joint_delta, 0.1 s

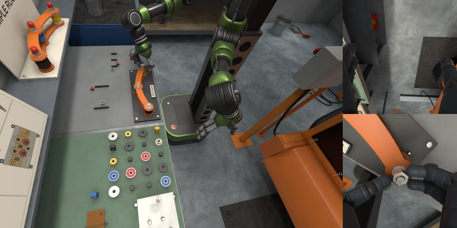R joints -34 9 80 37 -95 82, 407 69 70, 4 -3 -100, 69 -73 5, 21, tips 0 -20 129, 12 18 130, -12 17 130. L joints 64 -8 109 -40 -108 -77, 161 540 130, 3 8 -100, -100 7 -2, 126, tips 0 75 145, 12 -74 147, -12 -74 147. Torso joints 825. Base. Camera 465 762 702, -21 -50 -84, -97 20 12

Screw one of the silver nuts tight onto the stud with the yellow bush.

R485552430435343237498t500500501i500498500m500498500 B500500500
